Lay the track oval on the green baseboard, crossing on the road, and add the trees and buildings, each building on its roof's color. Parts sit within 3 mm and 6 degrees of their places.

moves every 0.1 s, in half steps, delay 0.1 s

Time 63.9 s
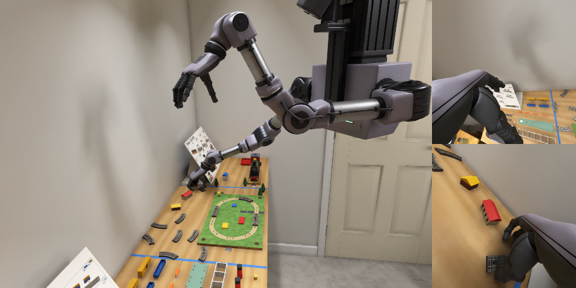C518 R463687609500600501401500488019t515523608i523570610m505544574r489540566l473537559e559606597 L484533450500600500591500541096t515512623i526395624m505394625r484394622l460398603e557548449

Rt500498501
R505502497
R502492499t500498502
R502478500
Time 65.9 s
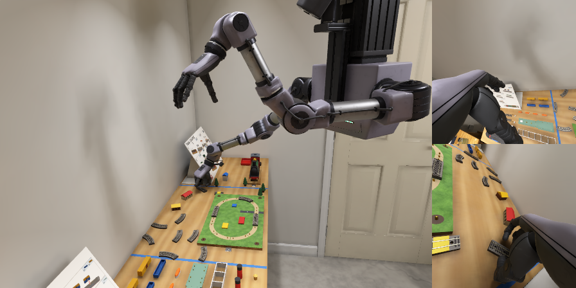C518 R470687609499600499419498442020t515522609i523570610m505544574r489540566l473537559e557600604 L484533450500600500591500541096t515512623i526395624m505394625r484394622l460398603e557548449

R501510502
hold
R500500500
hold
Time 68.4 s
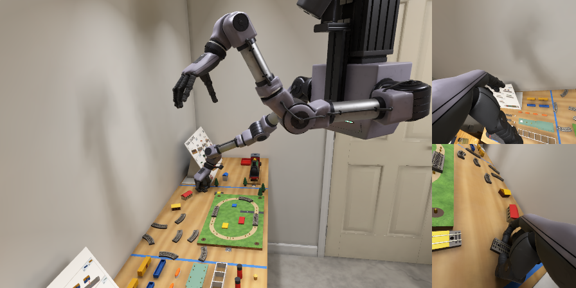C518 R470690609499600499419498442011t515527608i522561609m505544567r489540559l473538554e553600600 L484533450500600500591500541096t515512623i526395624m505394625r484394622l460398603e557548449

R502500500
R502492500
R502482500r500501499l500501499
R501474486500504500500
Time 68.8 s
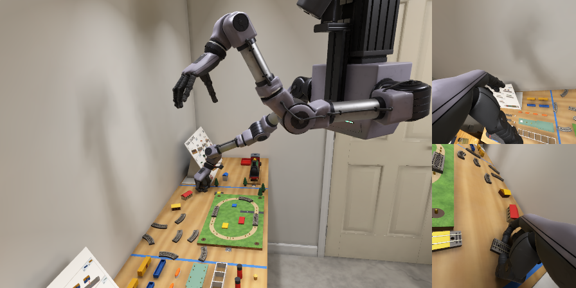C518 R470689609499600499419499442011t515527608i522561610m505545565r488541558l473538553e554600601 L484533450500600500591500541096t515512623i526395624m505394625r484394622l460398603e557548449

R508470459500514498500
R515472426500524498500
R521478400500532500500
R522484386500536502500
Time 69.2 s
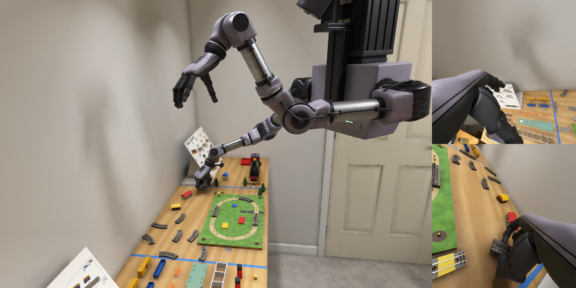C518 R472683601500600500414500450011t515527609i522561610m505545565r488542557l472539552e566602607 L484533451500600500591500541096t515512623i526395624m505394625r484394622l460398603e557548449

R522486380500538502500
R521490382500538502500
R521492382500538502500
R522496386500538500500
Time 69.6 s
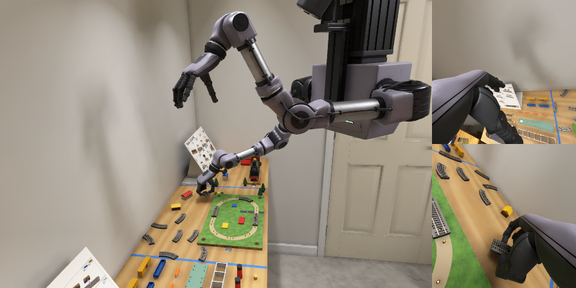C518 R477680576499600500403499475011t515527609i522561610m505545565r488542557l472539552e579614597 L484533450500600500591500541096t515512623i526395624m505394625r484394622l460398603e557548449

R520498386500538500500
R521500384500538500500
R522504386500538500500
R520508396502534500500
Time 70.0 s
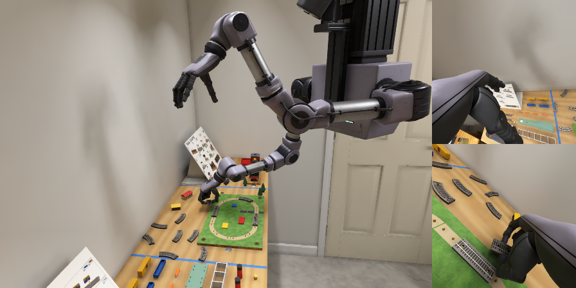C518 R482679551499600500400499504011t515527609i522561610m505545565r488542557l472539552e585625571 L484533450500600500591500541096t515512623i526395624m505394625r484394622l460398603e557548449

R518510406502530500500
R512512429500522500500
R508516455500514500500
R505514479
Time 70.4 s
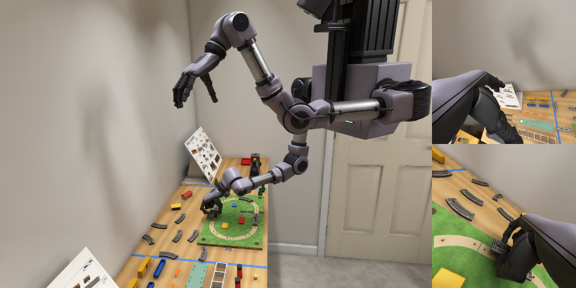C518 R485681531499600500404499526011t515527609i522561610m505545565r488542557l472539552e588627548 L484533450500600500591500541096t515512623i526395624m505394625r484394622l460398603e557548449

R502508492500502500500
hold
hold
hold
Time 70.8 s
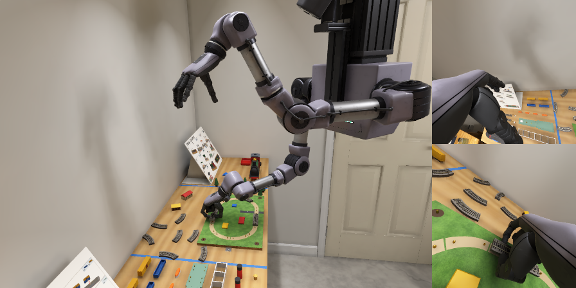C518 R486683528499600500404499529011t515527609i522561610m505545565r488542557l472539552e588627544 L484533450500600500591500541096t515512623i526395624m505394625r484394622l460398603e557548449

R500506500500504498500
R500510502500506498500
R500510502
R501508504
R501510502
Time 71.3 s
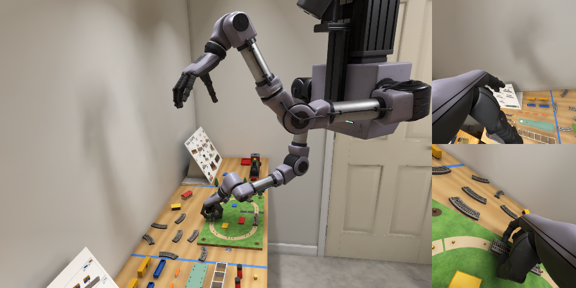C518 R486684528500600500405500532011t515527609i522561610m505545565r488542557l472539552e587627544 L484533450500600500591500541096t515512623i526395624m505394625r484394622l460398603e557548449

R500512502
R500510500
hold
hold
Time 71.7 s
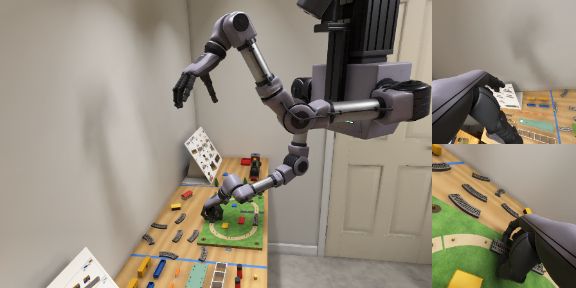C518 R486686528500600500405500532011t515527608i522561610m505545565r488542557l472539552e587627544 L484533450500600500591500541096t515512623i526395624m505394625r484394622l460398603e557548449

Rt501502499i500498499
R500500502t501500500i500499500
Rt500499500i500501500
Rt500499500
Rt500499500i500501500
R500500500t500498500i500502500
Rt500494501i501506500
R500498500t500493500i501509500m500499504r500499504l500499503
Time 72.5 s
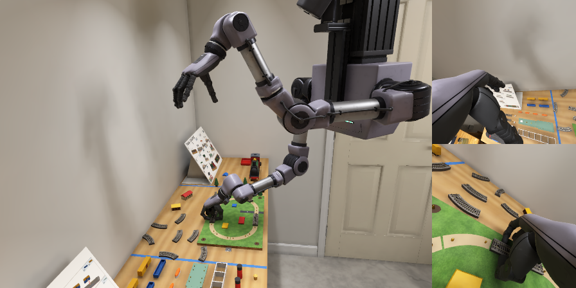C518 R486686528500600500405500532015t515524609i522563610m505545565r488542557l472539552e587627544 L484533450500600500591500541096t515512623i526395624m505394625r484394622l460398603e557548449

R500488500m500499507r500498506l500499505
R498478500t500499500i500503500m500499507r500498506l500499505
R481466504500502500500t500503500m500500505r500499504l500499504
R457460510500504500500i500499500r500500503
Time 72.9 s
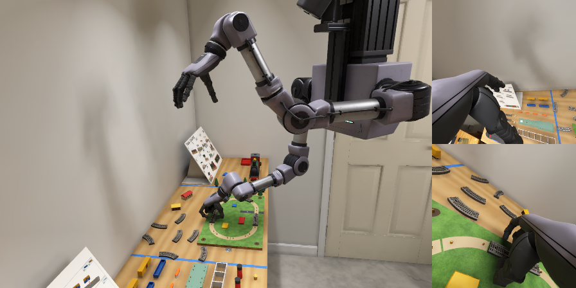C518 R485683529500600500405500532024t515519609i523571610m505544572r489540563l473538558e587627544 L484533450500600500591500541096t515512623i526395624m505394625r484394622l460398603e557548449

R426468518500504500500
R405484521500506500500m500500501
R394498525500506500500
R398506524500506502500
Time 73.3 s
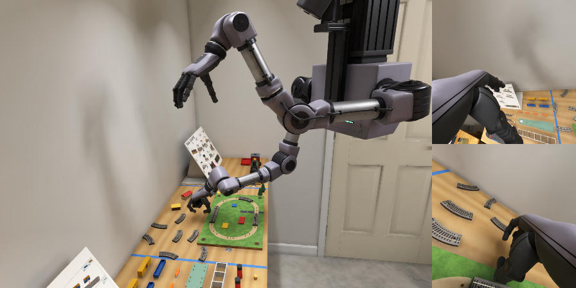C518 R468678532500600500407500536020t515522609i523570610m505544574r489540566l473538559e573624545 L484533450500600500591500541096t515512623i526395624m505394625r484394622l460398603e557548449

R411512522501506502500
R426514518501504502500
R448516513
R470516507500502502500
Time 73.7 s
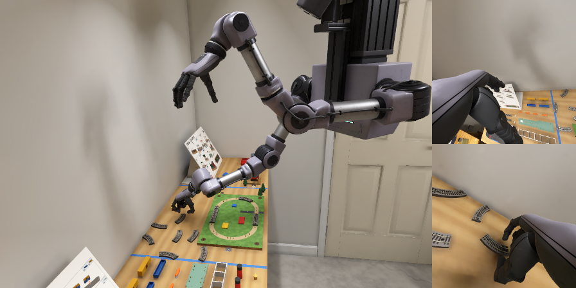C518 R450680537499600501408499539020t515522609i523570610m505544574r489540566l473538559e553615544 L484533450500600500591500541096t515512623i526395624m505394625r484394622l460398603e557548449

R489512504
hold
R500500500500500500500
hold
R499504498
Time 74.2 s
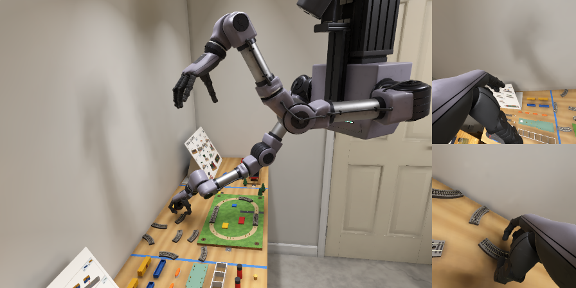C518 R448682538499600500408499540020t515522609i523570610m505544574r489540566l473538559e548612543 L484533450500600500591500541096t515512623i526395624m505394625r484394622l460398603e557548449

R499524498
R501542496
R503538497
R501522496
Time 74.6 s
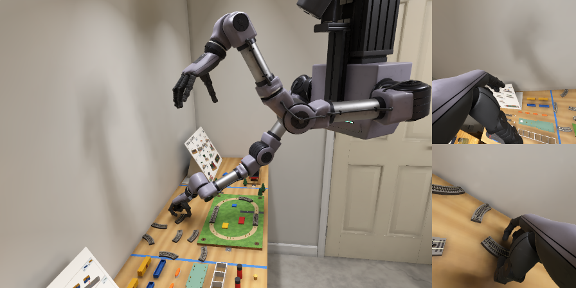C518 R447687537499600501408499540020t515522609i523570610m505544574r489540566l473538559e546610541 L484533450500600500591500541096t515512623i526395624m505394625r484394622l460398603e557548449

R500510500
Rt501501500
Ri500501500
hold
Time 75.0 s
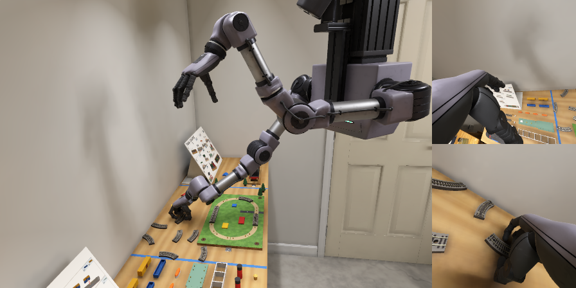C518 R447689537499600500408499540020t515522608i523570609m505544574r489540566l473538559e544608540 L484533450500600500591500541096t515512623i526395624m505394625r484394622l460398603e557548449

Rt500501500i500499500
R502504500t500504501i499495501
Rt500508501i499491501
Rt500510500i499490500
Rt500508500i499495500
Rt501497499i500499499
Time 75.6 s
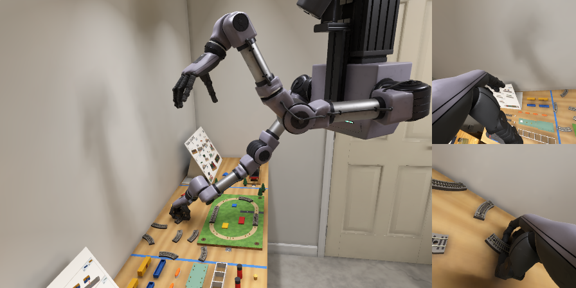C518 R447689537499600500408499540011t515528609i522563610m505544574r489540566l473538559e543608540 L484533450500600500591500541096t515512623i526395624m505394625r484394622l460398603e557548449

Rt501499498i500497497m500500497r500500497l500500498
hold
Rt501502500i500496499m500500497r500500497l500500497
Rm500500497r500500497
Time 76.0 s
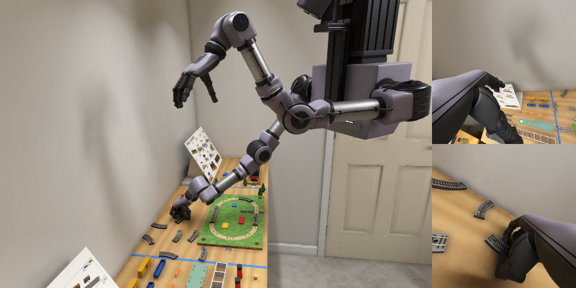C518 R447690537499600500408499540011t516527607i522562608m505544572r489540563l473538558e543608540 L484533450500600500591500541096t515512623i526395624m505394625r484394622l460398603e557548449

hold
Rt500503500i500496499m500500497r500500497l500500498
hold
Rm500500497r500501498l500501498
